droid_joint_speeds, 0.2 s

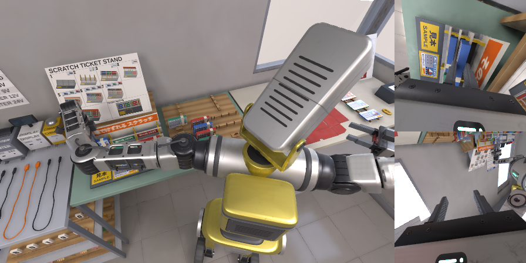R joints 11 123 -60 109 33 86 -140, 292 -356 295, 37 93 0, -93 37 -1, 60. L joints 92 109 -92 66 89 -90 -101, 171 721 146, 0 0 -100, 85 52 0, 17. Torso joints 455. Base. Camera -286 97 852, 64 16 -75, 20 -98 -3

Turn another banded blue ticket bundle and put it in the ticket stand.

[0.00, 0.00, 0.00, 0.00, 0.00, 0.00, 0.00, 0.45, 0.00, 0.03, -0.10, 0.05, 0.04, 0.09, 0.01, 1.00, 0.000, 0.000, 0.000, 0.00]
